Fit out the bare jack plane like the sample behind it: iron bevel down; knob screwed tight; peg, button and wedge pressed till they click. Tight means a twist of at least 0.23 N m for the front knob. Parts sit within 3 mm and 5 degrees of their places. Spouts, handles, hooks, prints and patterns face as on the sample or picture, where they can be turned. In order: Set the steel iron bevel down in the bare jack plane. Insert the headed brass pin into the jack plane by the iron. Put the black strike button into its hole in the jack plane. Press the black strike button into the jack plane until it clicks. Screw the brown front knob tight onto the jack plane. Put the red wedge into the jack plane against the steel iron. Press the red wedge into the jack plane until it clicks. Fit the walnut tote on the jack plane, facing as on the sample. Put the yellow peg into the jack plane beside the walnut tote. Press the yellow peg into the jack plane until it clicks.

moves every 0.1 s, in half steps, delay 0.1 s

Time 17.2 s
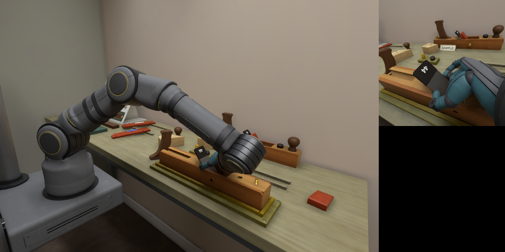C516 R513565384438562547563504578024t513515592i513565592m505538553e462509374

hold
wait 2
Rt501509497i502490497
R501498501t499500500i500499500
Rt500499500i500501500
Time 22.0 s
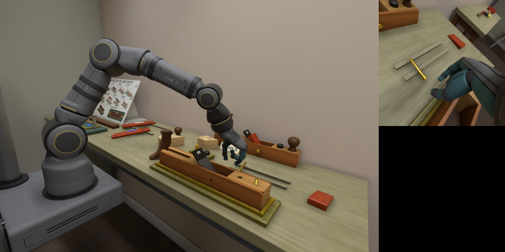C516 R534566393494596528585520452013t513522604i513557605m505537562e441492402

R526534531477536472500
R521524522489522477500
R515516513501508483500
hold
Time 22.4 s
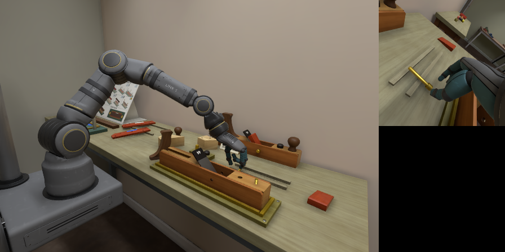C516 R539571397513598516576501435013t513521605i513557605m505536563e439498417

hold
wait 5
R501500499
hold
hold
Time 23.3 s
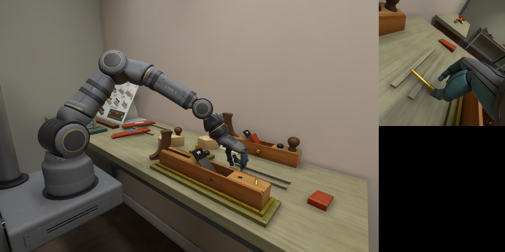C516 R540572398516597518576500435013t513521605i513557605m505536563e439498417

hold
R501510501501502501500
R501522501
R501532501
R500534503t500504500i500497500
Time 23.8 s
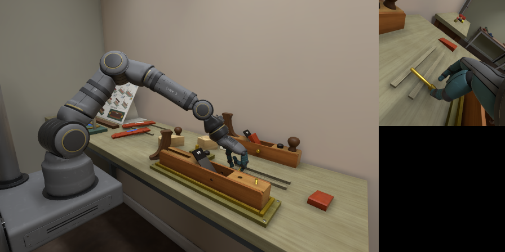C516 R540574398516597518576500435013t513521605i513557605m505536563e440498417

R500530503500502500500t500506500i500495500
R501522501i500495500
Rt500505500i501494500
R500506500t500505500i501494500
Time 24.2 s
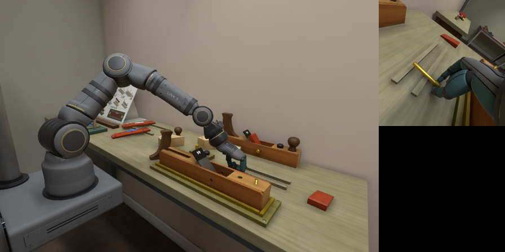C516 R540579398516597518575500434006t513526605i513553605m505536563e442500418

R500502500t500505500i501494500
Rt500503499i500496499
Rt500508497i501491497m500500498
Rt501512495i502487494m500500497
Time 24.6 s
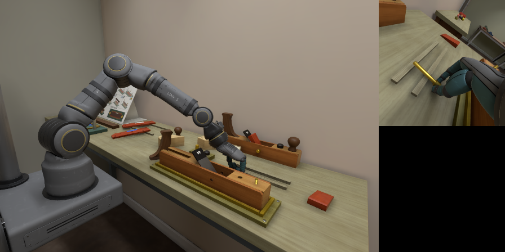C516 R540579398516597518575500434003t513528605i513551606m505536562e442500418

Rt501513495i502486494
Rt501514495i502486494m500500497
R500490500i502486495m500500497
R500470500
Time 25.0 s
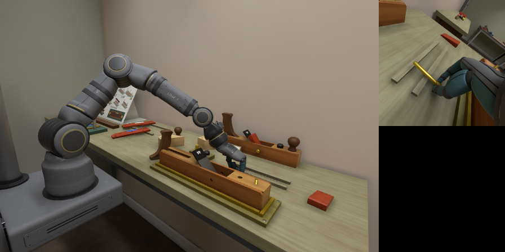C516 R540579398516597518575500434002t513528604i513550605m505537559e442500418

R499446496503498503500m500500497
R496424493507496510500
R484406477511494517500
R466390455513494523500m500500498
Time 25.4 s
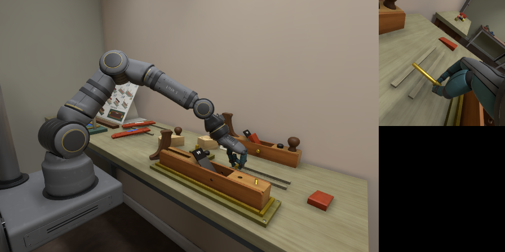C516 R540571398513597520576504435002t513528604i513550605m505537556e440498416

R444382432513494523500
R426382413511494523500
R413390401508496523500m500501498
R407394395506496521500
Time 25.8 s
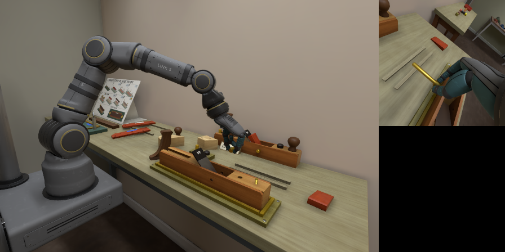C516 R531552387500596527577517438002t513528604i513550605m505537554e434489405

R403400391504496521500
R400408388501496518500
R404454395495498513500
R418518410486500500500e407494363
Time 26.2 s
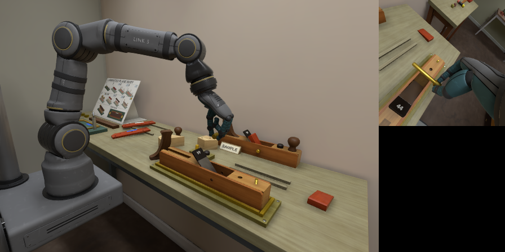C516 R515536370489595529576526440003t513529604i513550605m505538553e424483391

R438582434476502489500e412504385
R462626462470502479500
R478640488470502474500
R489636500475502477500
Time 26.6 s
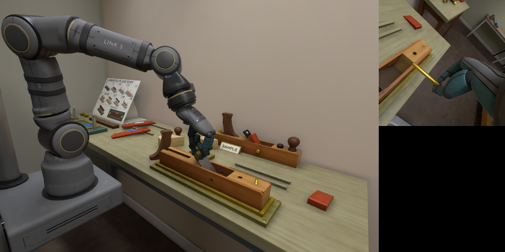C516 R505549358495598517576514436003t513529604i513550605m505538553e410482372

R491616503484500483500
R494590503490500490500
R496564501
R499536501
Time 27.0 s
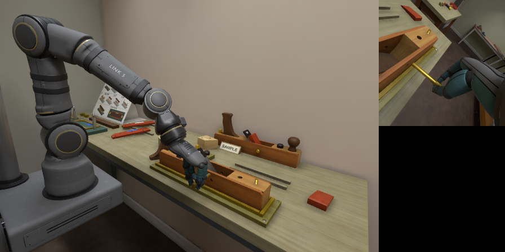C516 R504567358505600507576501435003t513529604i513550605m505538553e411482377

hold
hold
hold
R506500500
R510502502
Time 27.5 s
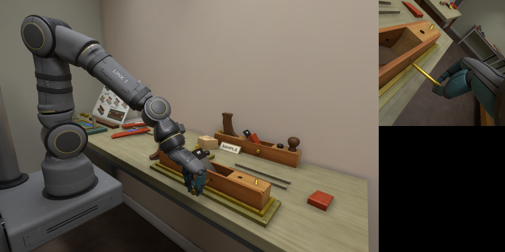C516 R504570358506600507576500435003t513529604i513550605m505538553e414482379

R511502506
R511502509
R510500510
R510498510
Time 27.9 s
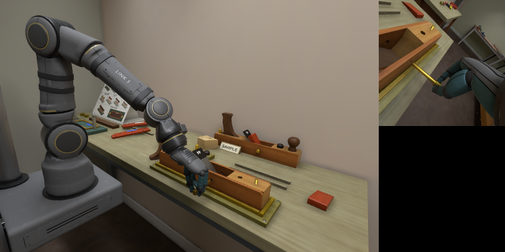C516 R505571358506600507576500435003t513529604i513550605m505538553e416482381

R510498510
R508498509
R507500507
hold
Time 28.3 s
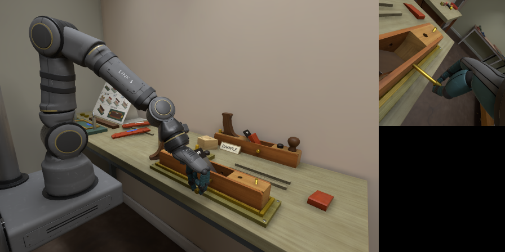C516 R506571360505600507576500435003t512529604i513550605m505538553e417482382

Rt503514496
hold
hold
R501498504t505521492i504479491
R501496507499502501500t505526488i505475487
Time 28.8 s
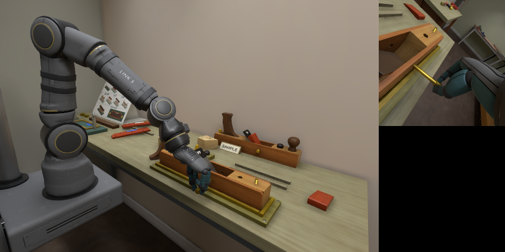C516 R507571360506600507576500435002t512529604i513550605m505538553e417482382

R503496509496504501500i505474487
R505496511494504503500t505526488
R507498513
R509498516
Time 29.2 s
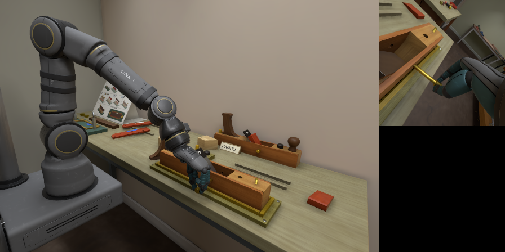C516 R506570360505600505575500434001t512530604i513550605m505538553e417482382

R511498517
R514498517
R515500519
R515500519
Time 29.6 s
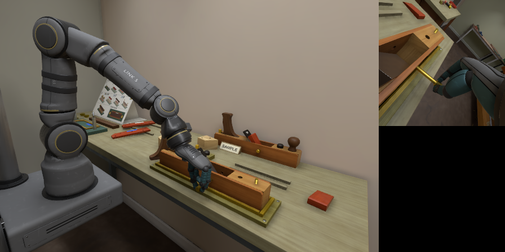C516 R507570362504600504574500433001t512530604i513550605m505538553e418482383

R515500519
R514498517
R514498517
R514498517
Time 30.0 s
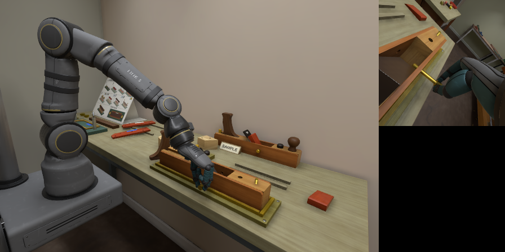C516 R509570364504600504574500433001t512530604i513550605m505538553e420482385

R515500519
R515500519
R515500519
R514498517t507525488
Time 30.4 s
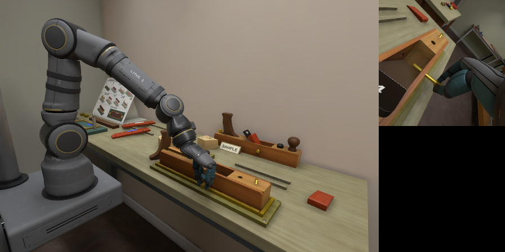C516 R510570366504600504574500433001t512530604i513550605m505538553e421482386

R514498517
R514498517
R514500517
R516500517
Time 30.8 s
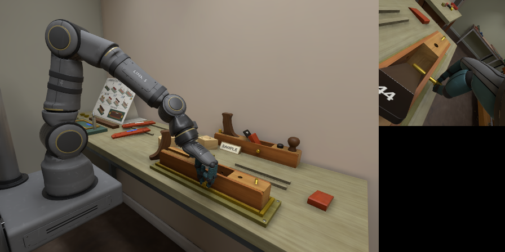C516 R512570367504600504574500433001t512530604i513550605m505538553e422482388

R514500515
R511498512
hold
hold
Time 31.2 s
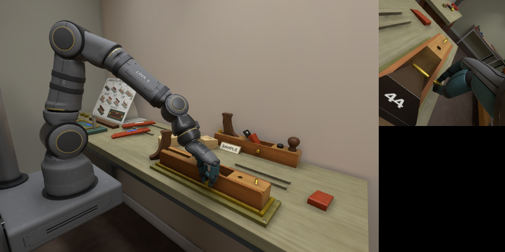C516 R513570369504600504575500433001t512530604i513550605m505538553e423483389

hold
R505500509501500499500
R507500510501502499500
R509500513
R511500514501502499500
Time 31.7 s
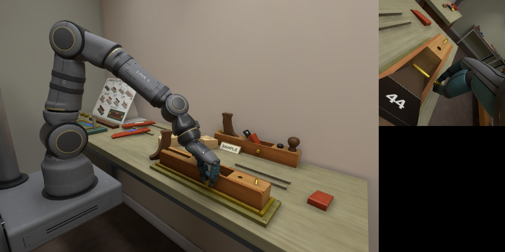C516 R513570369504600504574500433001t512530604i513550605m505538553e424483389

R511498514
R511498514
R511498514
R511500514
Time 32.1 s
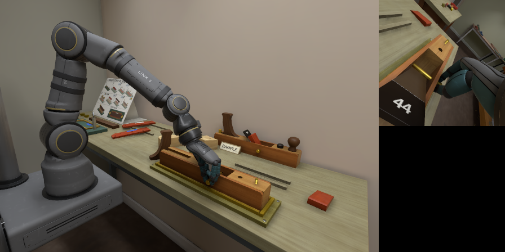C516 R514570370505600505573500432001t512530604i513550605m505538553e424483390

hold
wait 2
R504500504t506519492i504480491
R503500503t502507498i501493498
Rt500499500i500501500
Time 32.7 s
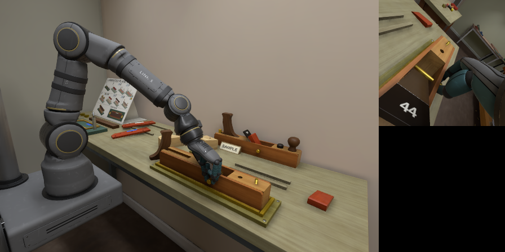C516 R515570371505600505574500432002t512530604i513550606m505538553e425483391

R501498501t500499500i500501500
R501498499t500498500i500502500
Rt501498500i500502500
R499498496t501494500i500505500m500500501
R495496494t502491500i500506500m500501503
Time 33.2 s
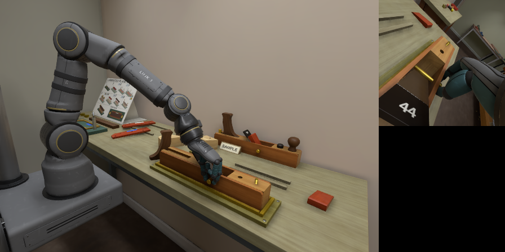C516 R515570371505600505574500433007t512526604i513554606m505538553e425483390

R490488490t502491500m500500504
R486478485t501496500m500499507
R489462486
R490452490m500498504
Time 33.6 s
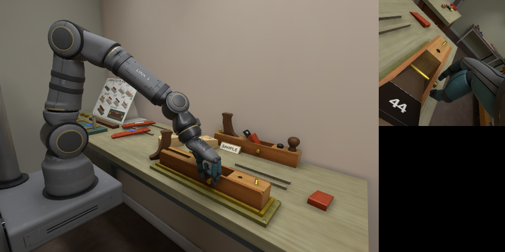C516 R513568369505600505574500432017t513519604i513559606m505537558e423483389

R495450494m500500503
R497460497t499501500
R500474500
hold
